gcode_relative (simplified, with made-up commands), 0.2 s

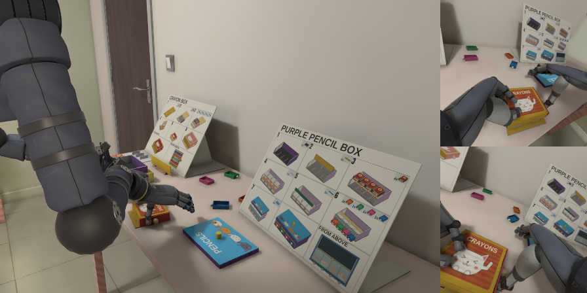R 431 -125 34, 29 13 -95, 88 -43 21, 96, tips 15 -16 121, 22 110 122, 4 111 123, -13 111 119, -28 108 100. L 426 -7 42, -31 -70 -64, -91 40 0, 3, tips 17 -34 123, 16 -60 125, 7 -44 70, -10 -41 62, -22 -40 56. Base. Camera -131 -782 506, 74 60 -29, 63 -77 0

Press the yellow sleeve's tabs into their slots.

T2 G91 G1 X0.0 Y0.0 Z0.0 A0.0 B0.0 C0.0 S4.9
T2 M100 (index) -0.4 -1.0 0.0
T2 M100 (ring) 0.2 0.1 -0.2
